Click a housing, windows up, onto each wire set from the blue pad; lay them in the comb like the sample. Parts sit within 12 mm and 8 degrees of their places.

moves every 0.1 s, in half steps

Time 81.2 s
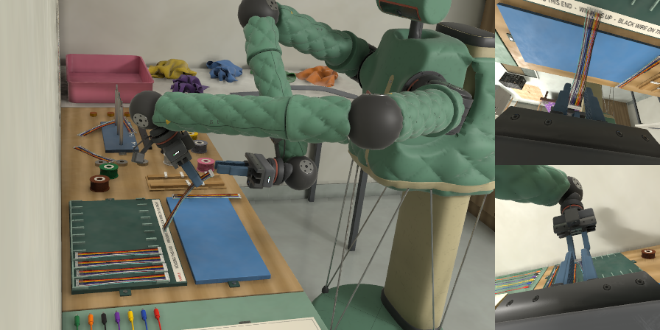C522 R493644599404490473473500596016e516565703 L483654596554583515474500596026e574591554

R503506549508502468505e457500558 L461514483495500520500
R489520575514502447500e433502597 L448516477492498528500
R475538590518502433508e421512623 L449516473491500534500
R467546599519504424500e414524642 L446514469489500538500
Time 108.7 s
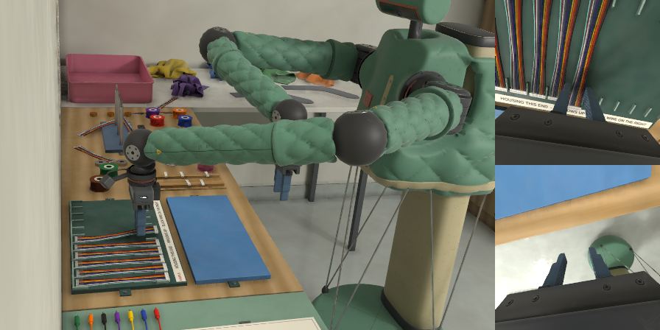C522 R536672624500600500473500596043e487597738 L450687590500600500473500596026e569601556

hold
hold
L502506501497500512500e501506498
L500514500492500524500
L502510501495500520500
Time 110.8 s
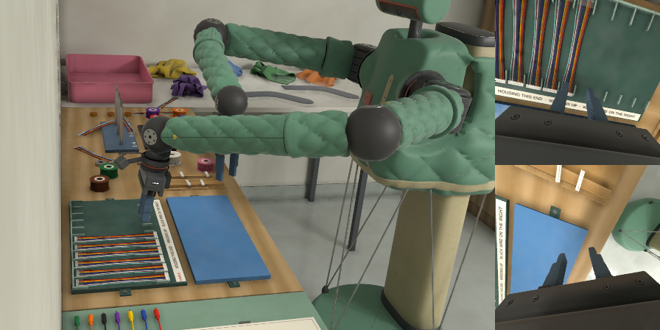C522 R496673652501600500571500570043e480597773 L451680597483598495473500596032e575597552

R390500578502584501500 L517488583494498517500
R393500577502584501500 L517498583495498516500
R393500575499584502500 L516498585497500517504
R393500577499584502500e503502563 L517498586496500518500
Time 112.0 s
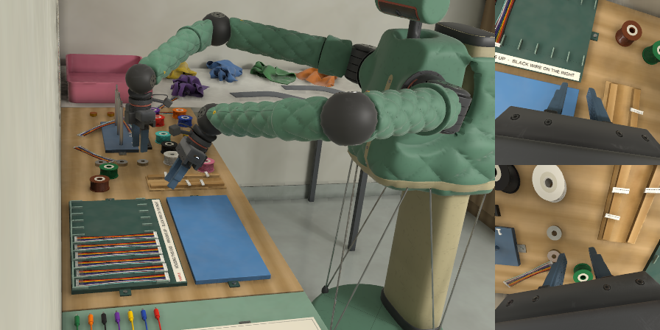C522 R432675696501600500559499419043e483597811 L460679646450585485471500596037e564594561

R393500577501584503500 L517494586496500518504e449512541
R394498576501584503500 L517494583496500518500e449516541
R393502577499584502500 L520500585494500517500e444518548
R393498575500582500500 L518496584494498517500e442516551
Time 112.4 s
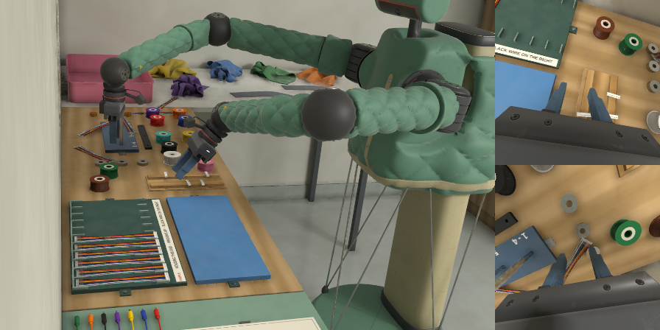C522 R407675714500600499496499400043e483598814 L464679665439577481471500596041e554595568

R393502577502582501500 L518496584494498517500e443516554
R396508572502580501500 L518494584496500518500e443516561
R406520569502576501500 L520498581497500517503e445518562
R433530548501556503500 L519494573495500516500e450516558
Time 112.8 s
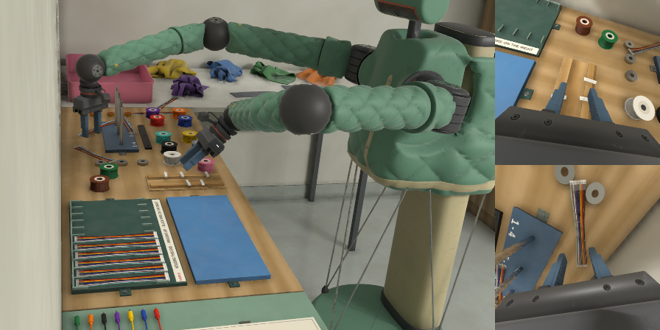C522 R386678729501600500444500417043e482601810 L467678682430568478470500595044e543597580

R463536526501534503500 L516496562496500514500e457516551
R488526509 L510498537
R497508501
hold
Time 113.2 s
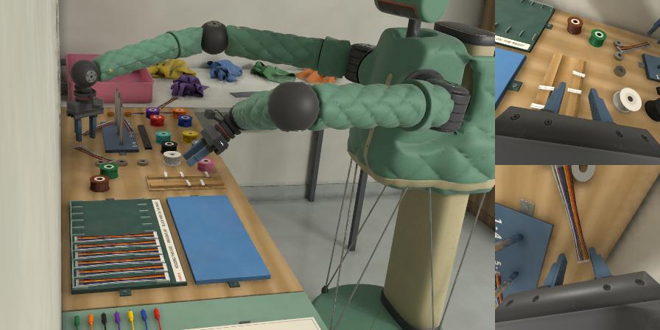C522 R382683731500600500436500423043e482604808 L469678689427564477470500595044e538598587

L504496498
hold
hold
hold
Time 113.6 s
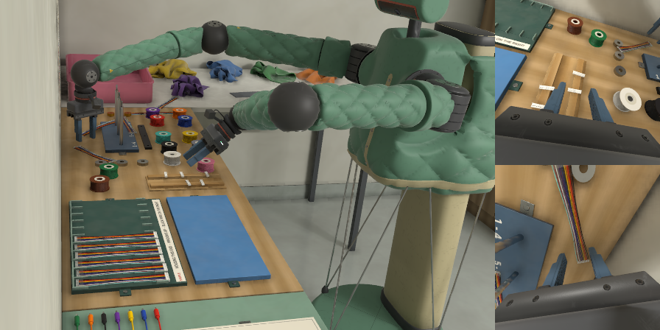C522 R382683731500600500436500423043e482604809 L469678689427565477470500596044e538598587

hold
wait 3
R505494496 L502498497
L503498495
hold
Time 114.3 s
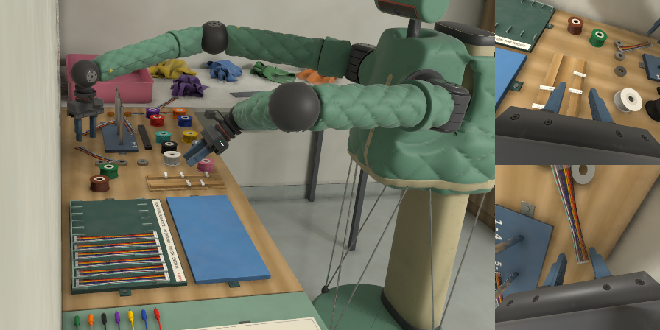C522 R383683730500600500436500423043e482604808 L469678688427565477470500595044e538598587

hold
hold
R498514499500502500500 L494516499
R494532499 L486534496499498502500
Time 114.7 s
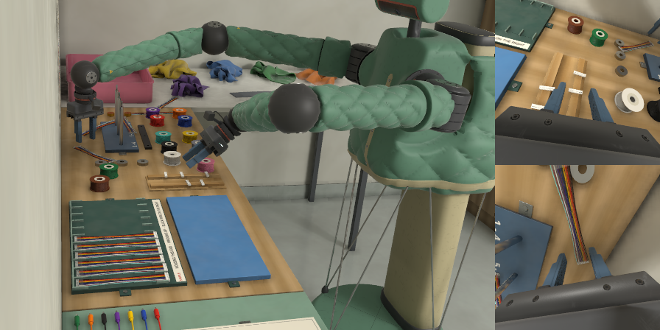C522 R382685730500600500436500423043e482605808 L468681688427565477470500595044e538599587

R494538499500502500500 L484540495e489530510
R496530500500502500500 L489532495
R501522498 L495524497500500500500
R504516498 L498520499
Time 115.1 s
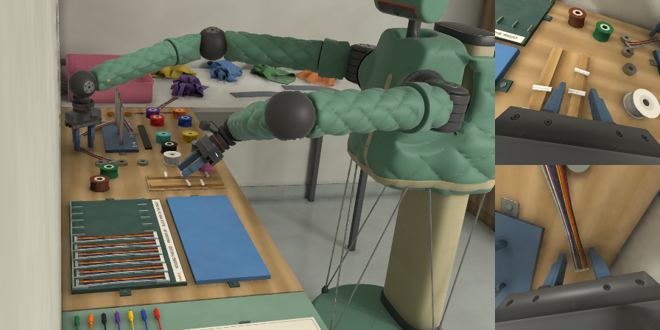C522 R381692730500600500435500424043e481609806 L465688687427564476469500595044e536603588

R504506498
L501502498
hold
R503498499500500500460 L501498498500500500460
R503496499500500500460 L503498499500500500460
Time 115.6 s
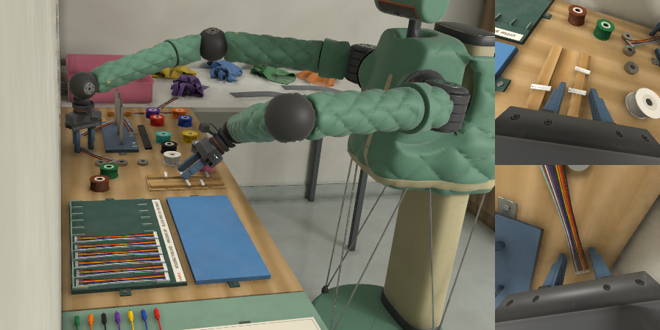C522 R381693730500600500435500424043e481610806 L465689687427564476469500595044e536605588

R503496499502500501460 L503496499500500500460
R503496499502500501467 L503496499500500500468
hold
hold
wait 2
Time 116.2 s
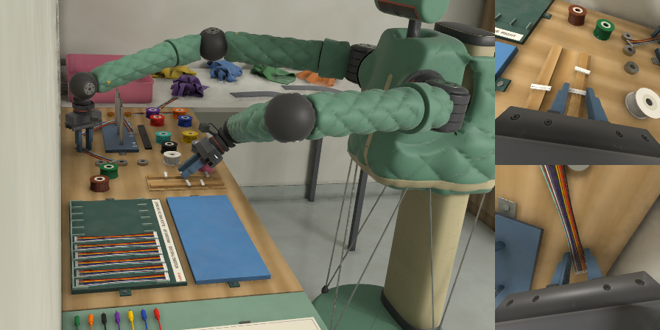C522 R381693730500600500435500424026e481609805 L465689687427564476469500595032e536605588

hold
R514466497 L503476499
R526432492 L504458498e504478498
R537398490 L508446491
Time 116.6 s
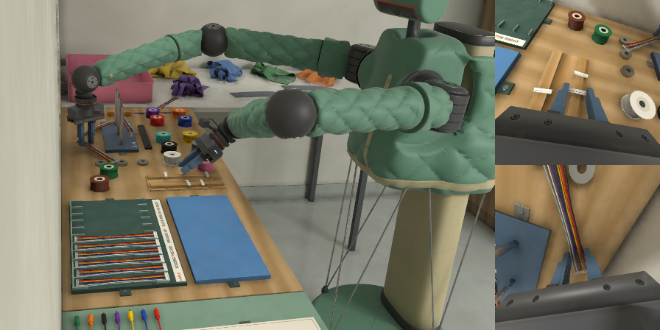C522 R384685729500600500435500424026e482606808 L465684687427564476470500595032e537602588

R543386487 L513450482
R544380485 L517460468
R545382481499498497500 L520470456e531486461
R549402469499486497500 L523478451e534488460
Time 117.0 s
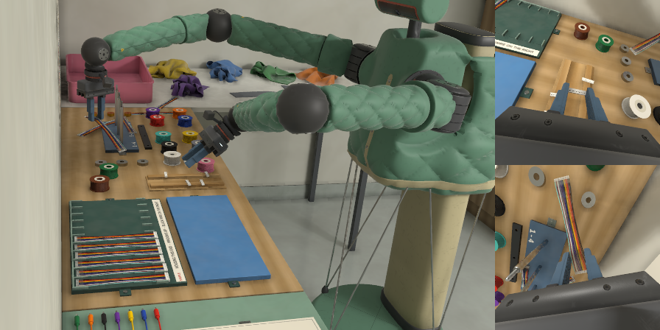C522 R393662726500600500436500423026e484594814 L469676680427564476470500595032e542597582

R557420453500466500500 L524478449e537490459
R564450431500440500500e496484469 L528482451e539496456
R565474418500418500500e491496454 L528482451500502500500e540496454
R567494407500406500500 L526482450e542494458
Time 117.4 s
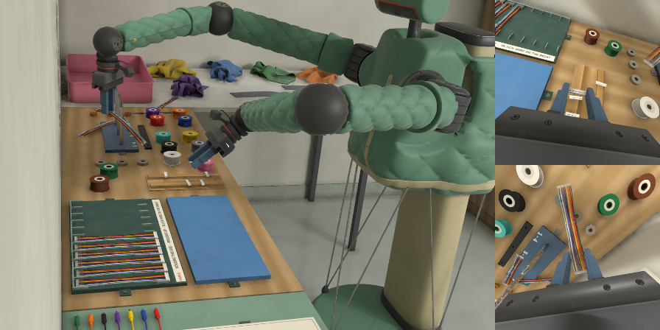C522 R405653712500600500478500402026e485588812 L474673670427564477470500596032e551594572

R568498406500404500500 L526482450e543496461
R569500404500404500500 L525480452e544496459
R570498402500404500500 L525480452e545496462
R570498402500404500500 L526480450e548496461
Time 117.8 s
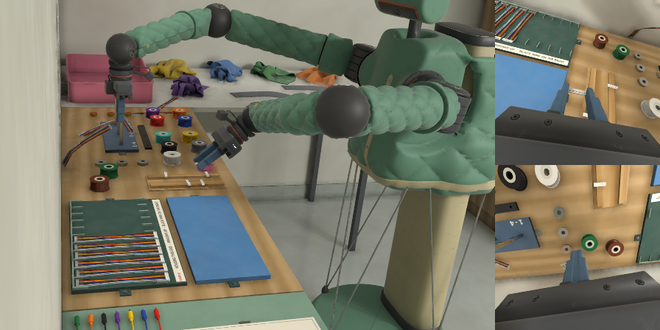C522 R419653692500600500544501410000e483588804 L479670660427564477471500596032e561591564

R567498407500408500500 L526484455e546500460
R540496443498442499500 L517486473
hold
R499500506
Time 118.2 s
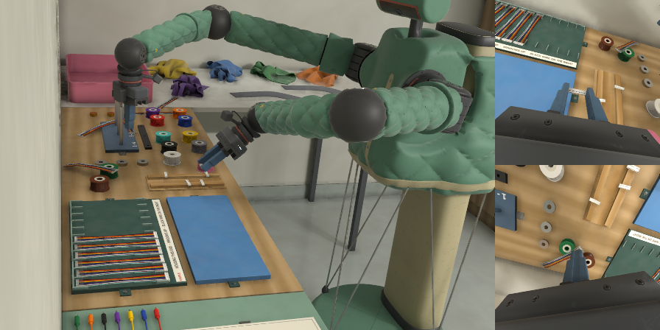C522 R426654682500600500572500430000e482589796 L481668655427564477471500596032e567591558

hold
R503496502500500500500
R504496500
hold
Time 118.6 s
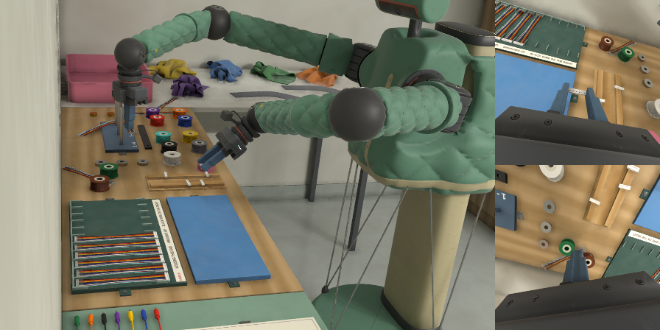C522 R426653682500600500572500431000e482589796 L481668655427564477470500596032e567591558

hold
hold
hold
R485506502495516504500
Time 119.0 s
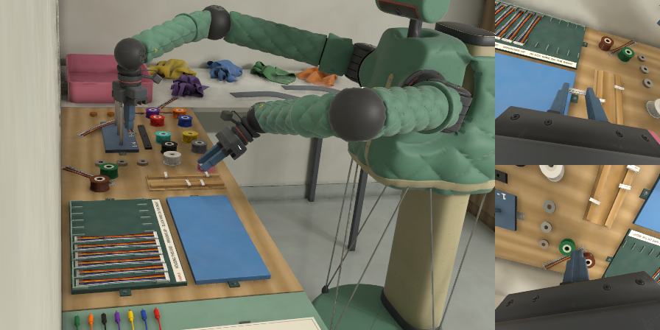C522 R426654682500600500571500430000e482589796 L481668655427564477470500596032e567591558

R467514503492532509500
R457522504490540513500
R456522506492542514500
R456520506492542514500
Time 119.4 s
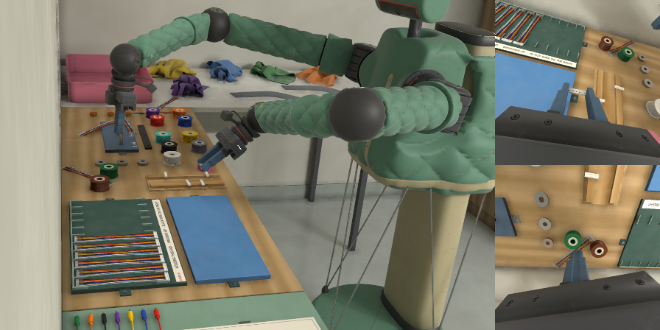C522 R418658682492600495552500415000e481591797 L481668655427564477470500596032e567591558

R456518506493540515500
R456518506493540515500
R456520506495542516500
R456520506498542515500
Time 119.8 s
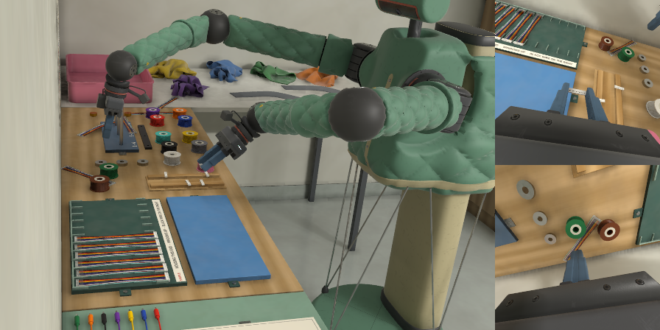C522 R408663683479598495521500402000e481593797 L481668655427564477470500596032e567591558

R456520506498540515500
R455518508498538515500
R453522511499540516500
R450524512500540514500e494514445
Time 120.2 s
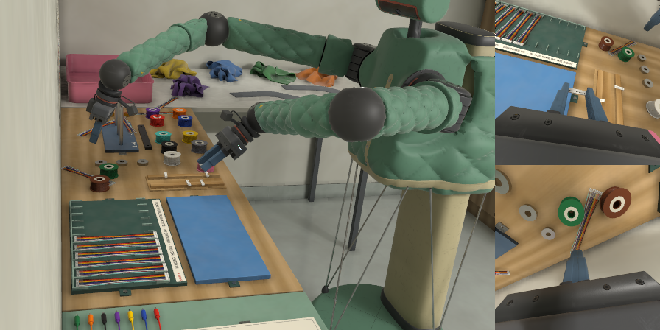C522 R398668685469595502494500400000e481594792 L481668655427564477470500596032e567591558

R451528510502540515500e495522440
R453528511504542517500e495528436
R461528509504540517500e494532433
R468524511505540515500e499524433
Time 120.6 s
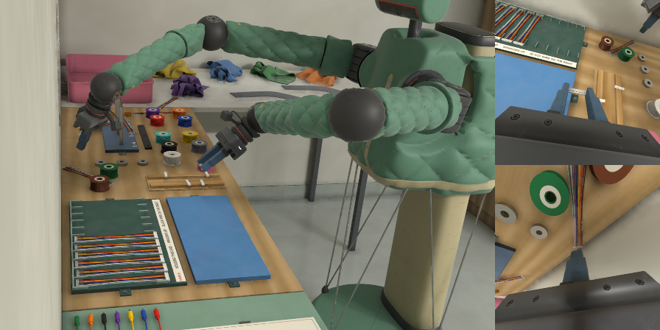C522 R388675686462591514465500406000e480596783 L481668655427564477470500596032e567591558

R475524510506538513500e501530434
R481528507504528509500e499536441
R487532506503514507500
R492520505
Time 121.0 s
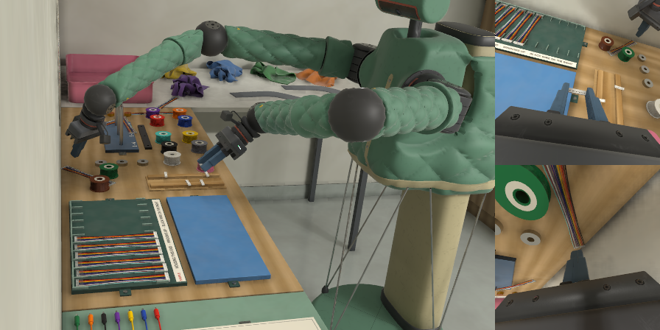C522 R384681687459588524450500414000e480599775 L481668655427564477471500596032e567591559

hold
hold
hold
hold
hold
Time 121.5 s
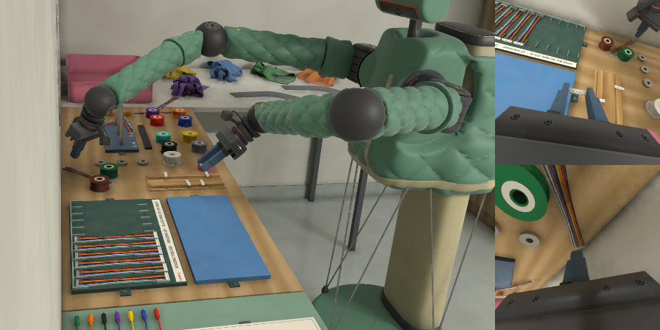C522 R384681687459588524450500413000e480599774 L481668655427564477470500596032e567591558

R502498504
R501500506
hold
hold
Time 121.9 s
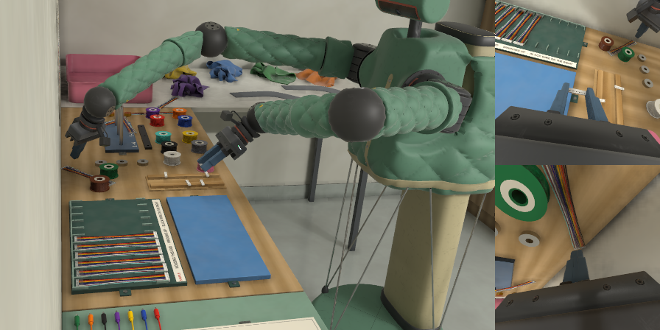C522 R384682688459588524450500413000e480600774 L481668655427564477470500596032e567591558

R501496503
hold
R501504503
R499522502
R497534501
R497534501
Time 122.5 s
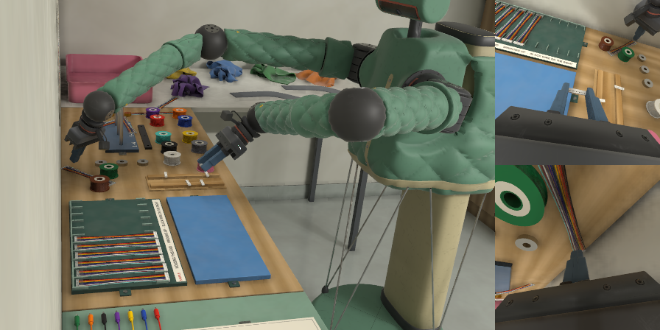C522 R383686688459588524450500413000e480602773 L481668655427564477470500596032e567591558

R500526500
R502522501
R507514500
R515506495
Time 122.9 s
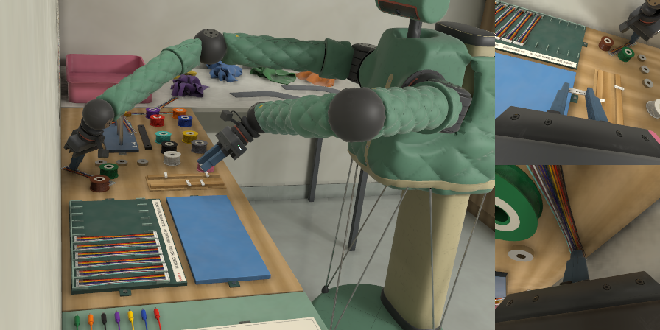C522 R383691687459588524450500413000e480605772 L481668655427564477470500596032e567591559

R522500490
R526498488
R529498487
R527498486
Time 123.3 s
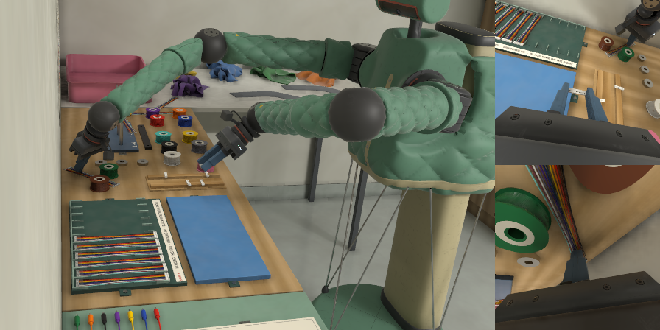C522 R388691685459588524450500413000e480604773 L481668655427564477470500596032e567591559

R527498486
R527498486
R523494489499500497500
R515482495498500496500
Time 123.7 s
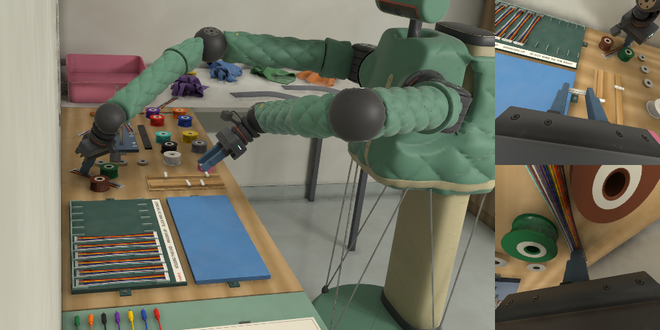C522 R393691682459588524450500413000e480604772 L481668655427564477470500596032e567591559

R504470500494500491515
R502470504487500480500
R503478502481500467528
R503482502478500460500
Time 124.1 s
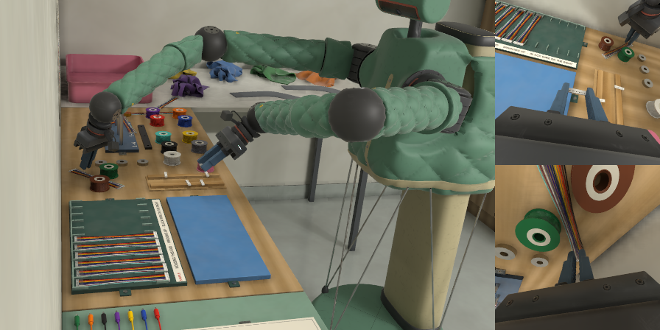C522 R394686682472595516450500413019e479604775 L481668655427564477471500596032e567591559

R503482499478500460523
R504478500477500462500
R504482500480500468500
R503486502490500482500
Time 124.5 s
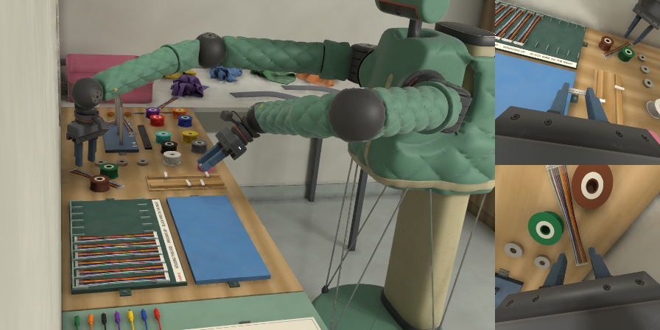C522 R394683681497600501450500413042e479609776 L481668655427564477470500596032e567591558

R504494500497500493500
hold
hold
R499516506
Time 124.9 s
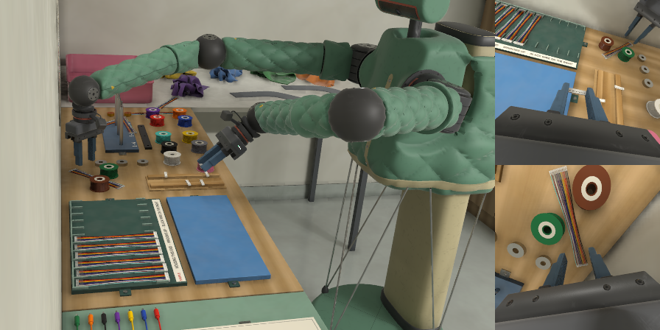C522 R394683681500600500450500413042e479610775 L481668655427564477470500596032e567591558

R496534507
R497542505
R498530503
R502524504
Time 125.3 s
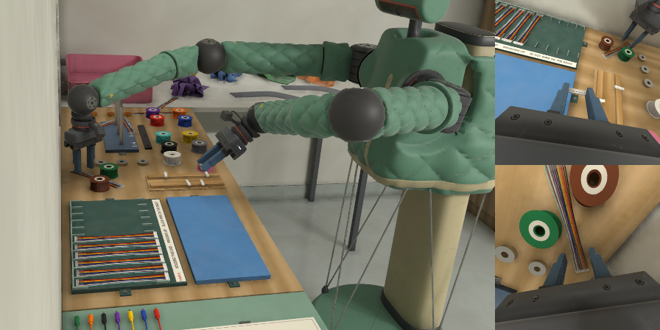C522 R393690681501600500450500413042e479614774 L481668655427564477470500596032e567591559

R502518504
R502510504
hold
hold
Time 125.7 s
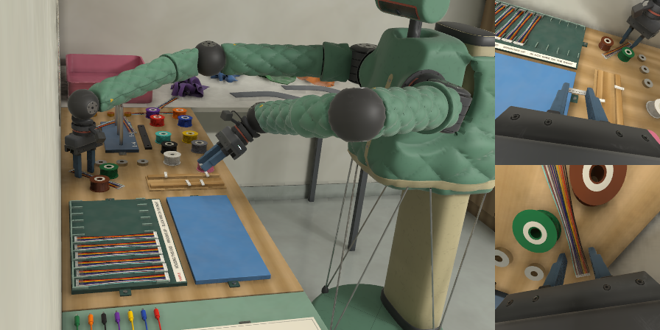C522 R393693682500600500450500413042e479616774 L481668655427564477470500596032e567591558

R501498503500500500460
R502498501500500500460
R502498501500500500460
hold
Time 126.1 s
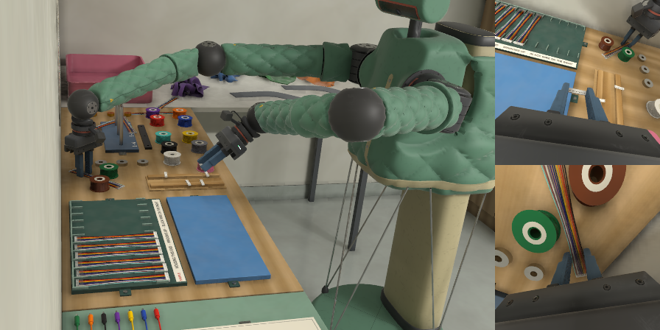C522 R393693681500600500450500413024e479616773 L481668655427564477470500596032e567591558

R502498504
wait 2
R513468501
R525436497
R535404496
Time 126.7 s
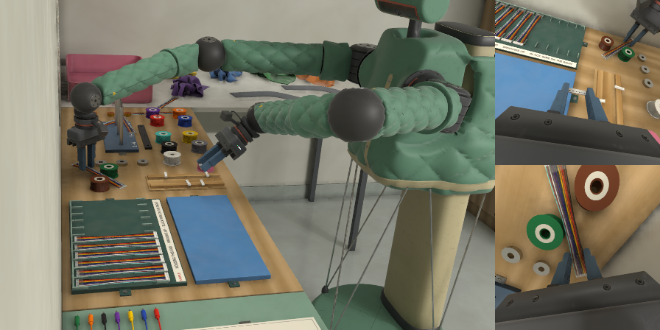C522 R396685681500600500450500413024e479612776 L481668655427564477471500596032e567591559

R545392495
R545384495e504446509
R546386491
R548400483500496500500
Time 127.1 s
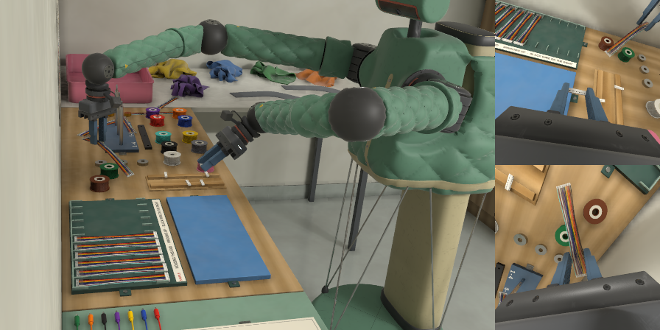C522 R404666680500600500450500413024e480599782 L481668655427564477470500596032e567590558

R551420478500486500500
R552444466500456500500
R551466459501426498500
R554486451501410498500
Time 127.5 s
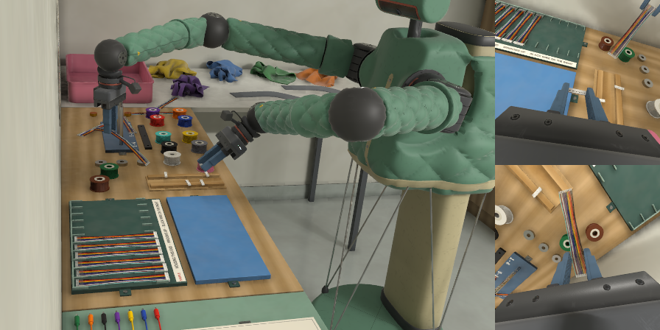C522 R415653672500600501485500401024e480593782 L481668655427564477470500596032e567591558

R553494448498408499500
R555498445498406499500
R555498445498408499500 L503496499
R556498443500408500500 L511490486
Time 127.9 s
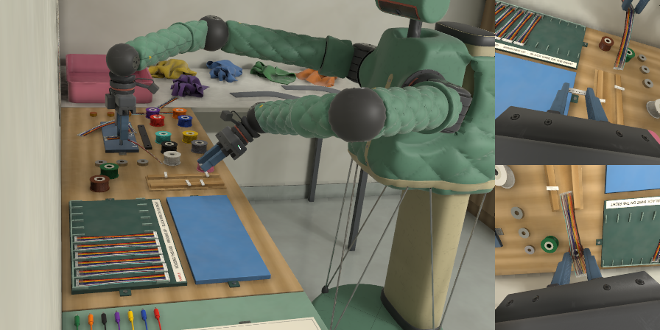C522 R426653660500600500548500413024e480595776 L481668655427564477470500596032e567591558

R556498443500408500500 L519486469
R557498441500406500500e503512446 L524482461e546500467
R556498443498408499500 L524482458e548498468
R558498444498406499500 L523482460500502500500e548498471
